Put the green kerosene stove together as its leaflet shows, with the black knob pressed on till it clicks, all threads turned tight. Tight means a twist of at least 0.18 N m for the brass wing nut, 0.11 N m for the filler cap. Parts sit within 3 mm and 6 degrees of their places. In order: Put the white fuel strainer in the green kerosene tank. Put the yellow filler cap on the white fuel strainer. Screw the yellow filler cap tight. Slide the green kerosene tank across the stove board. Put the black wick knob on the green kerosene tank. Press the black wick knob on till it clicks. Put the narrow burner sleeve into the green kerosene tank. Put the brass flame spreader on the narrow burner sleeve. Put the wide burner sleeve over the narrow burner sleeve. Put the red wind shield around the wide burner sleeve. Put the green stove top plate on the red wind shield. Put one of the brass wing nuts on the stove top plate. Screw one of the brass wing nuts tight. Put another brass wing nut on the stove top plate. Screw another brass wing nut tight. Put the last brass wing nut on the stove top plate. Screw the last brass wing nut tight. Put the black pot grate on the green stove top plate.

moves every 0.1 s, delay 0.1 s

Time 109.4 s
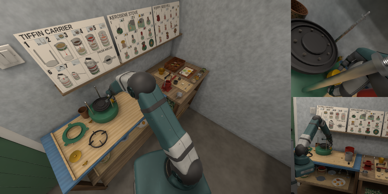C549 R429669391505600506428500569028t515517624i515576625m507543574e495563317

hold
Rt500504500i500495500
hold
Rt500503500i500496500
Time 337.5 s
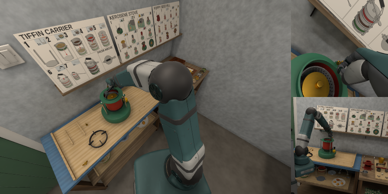C549 R437633384488598515438481576000t522567608i515573627m506543574e512542298

R507495502500501500500
R506491502
R503488501500501500500
R501491501
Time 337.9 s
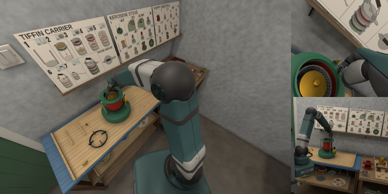C549 R439631385488598515439481577000t522567608i515574627m506543574e514541296

hold
hold
hold
R494499505505500504500
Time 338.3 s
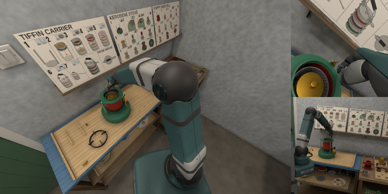C549 R439629385488598515439481577000t522567608i515574627m506543574e514541296

R489498509510499508500
R488499510511499509500
R490499509510500508500
R494499506506500505500
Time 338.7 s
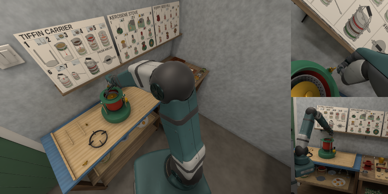C549 R434628389477593528442464573000t522567608i515573627m506543574e512542298

hold
hold
hold
Rt495479513i505502500
Rt497479511i505502499
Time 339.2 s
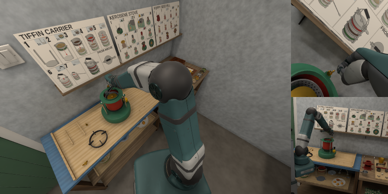C549 R434628390476592530443461572000t521565611i516573627m506543574e512542298

Rt498479510i505501499
Rt498478507i502498499
Rt497478505i501498499
Rt497479504
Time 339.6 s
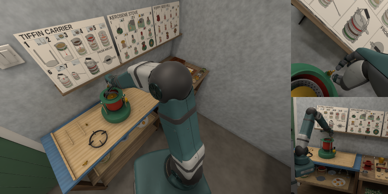C549 R434628390476592530443461572007t517536623i521573626m506543574e512542298

Rt498483501
hold
hold
hold
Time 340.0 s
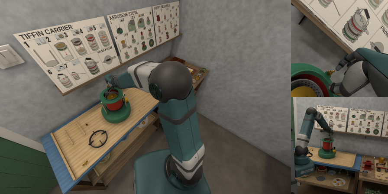C549 R434628390476592530443461572023t515520624i521573625m506543574e512542298

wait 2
Rt500508500i501495500
Rt499513500
Rt501525494
Rt503527491i500498500
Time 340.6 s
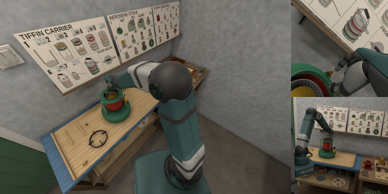C549 R434628390476592530443461572013t515528624i522568625m506543574e512542298

Rt504526489
Rt504520491
Rt503516492
Rt503514493
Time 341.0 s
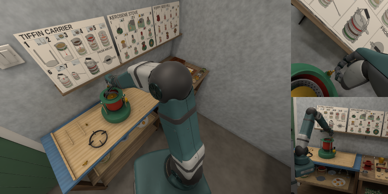C549 R434628390476592530443461572000t519558613i521567625m506543574e512542298

Rt503511494
Rt502508495
Rt501506497
hold
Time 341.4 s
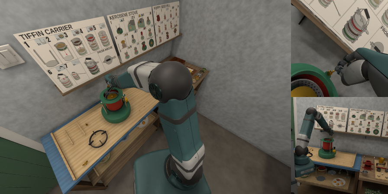C549 R434628390476592530443461572000t521566611i522570626m506543575e512542298

R500501500
R502506503
R505512505501501500500t501505496
R504514504
R502513501
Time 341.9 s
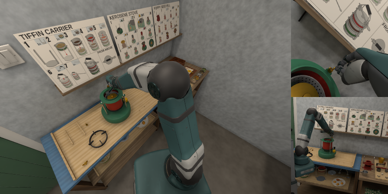C549 R435632391476592531443461572000t521566610i522571626m506544575e511544300

R498508496t501504496
R495503493500499500500
R492500493500498500500
R490500495500498500500
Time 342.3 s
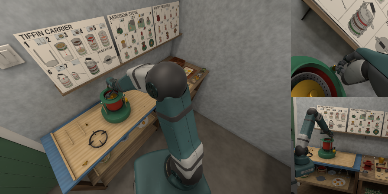C549 R433634389476592531442461571000t521566610i521570626m506543575e510544300

R488500498i500495500
R487500501500498500500i500493499
R488500505500499500500i499491499
R491500508
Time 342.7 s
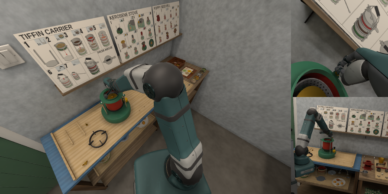C549 R429634390475592530441461570000t521565611i521568626m506543574e508545302

R494500510i499491498
R497500512500501500500i499495499
R501500512i500498499
R505501511500502500500t501506496i500499499
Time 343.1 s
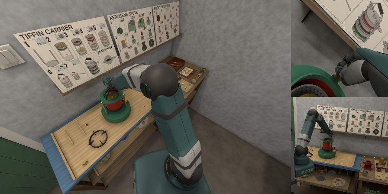C549 R427634394475592530441461571000t521564611i521569626m506543574e506547304

R509500509500502500500
R511500506500502500500
R513500503500502500500i499495499
R513500499i499491499
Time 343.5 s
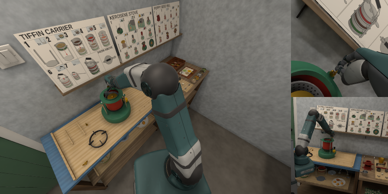C549 R431635396476592531443461573000t521566610i522571626m506543574e508547304

R512500495500501500500i499490499
R510500492i499489498
R507500490t501505496i499487497
R503500489500499500500i499486497
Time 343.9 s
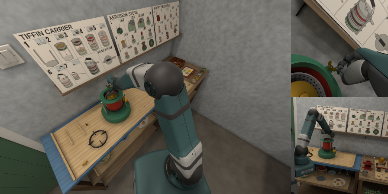C549 R435635394476592531444461573000t521566610i521570626m506543575e510545302

R499500488t501505496i500493499
R495500488500498500500i500497499
R492500491500498500500
R490500494500498500500t501505497i501496499
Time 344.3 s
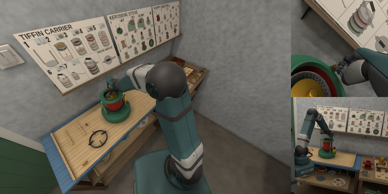C549 R434635389476592531442461572000t521566610i520570626m506543574e510544300

R488500497500498500500t501504497i501493498
R486499500500498500500i502491498
R487499504i501489498
R490500507i500494499
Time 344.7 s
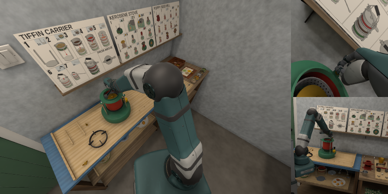C549 R429635390475592530441461570000t521565611i523568625m506543574e508545301

R493501510i499495499
R496500512500501500500
R501500512t501505496i499495499
R505500511500502500500
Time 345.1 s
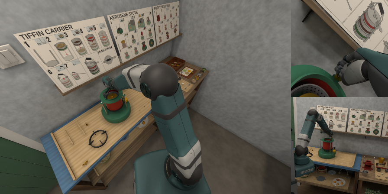C549 R427635394476592530441461571000t521565610i522569626m506543574e506547304

R508500509
R510500507500502500500
R512500504500502500500
R513500500
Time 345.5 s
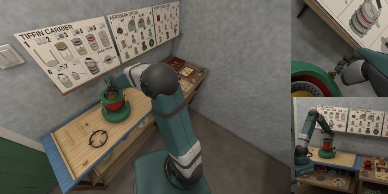C549 R431635396476592531443461572000t522565610i522570626m506543574e507547305

R512500496500501500500
R511500493
R508500490i499494499
R505500488
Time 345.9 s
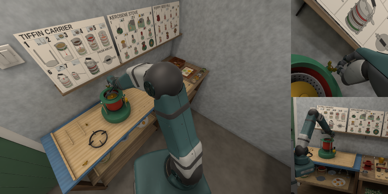C549 R435635394477592531444461573000t522566610i522571626m506543574e510545302

R500500488500499500500
R496500489500498500500i500494499
R492500490500498500500
R491500492500498500500i500495499
